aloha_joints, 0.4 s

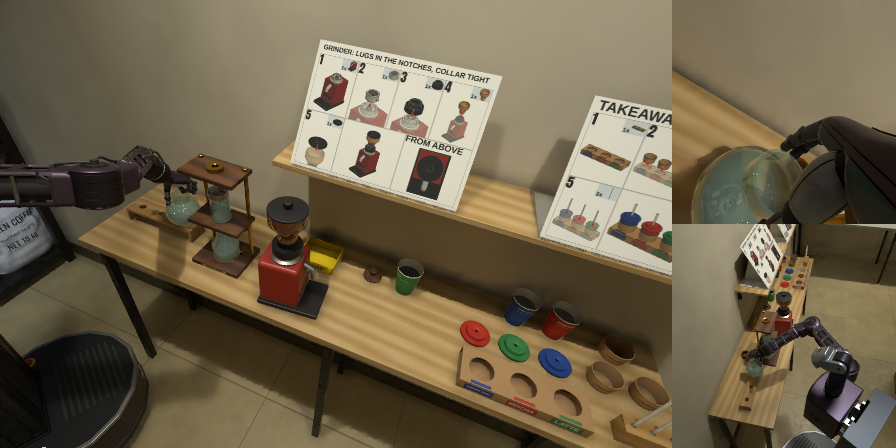R joints 87 30 -107 96 48 -53 70, 563 -44 162, 0 0 -100, 97 25 0, 76, tips 12 -5 104, 20 83 106, 5 83 105, -9 34 55, -18 33 50. Torso joints 739. Base. Camera 321 -1040 867, 53 56 -64, 77 -62 10
[1.515, 0.530, -1.875, 1.679, 0.840, -0.929, 1.227, 0.94, 0.012, -0.005, 0.104, 0.020, 0.083, 0.106, 0.005, 0.083, 0.105, -0.009, 0.034, 0.055, -0.018, 0.033, 0.050, 0.739, 0.000, 0.000, 0.000]

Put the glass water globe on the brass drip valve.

[1.515, 0.530, -1.875, 1.679, 0.839, -0.929, 1.227, 0.49, 0.012, 0.009, 0.105, 0.020, 0.068, 0.106, 0.005, 0.067, 0.106, -0.009, 0.034, 0.055, -0.018, 0.033, 0.050, 0.739, 0.000, 0.000, 0.000]
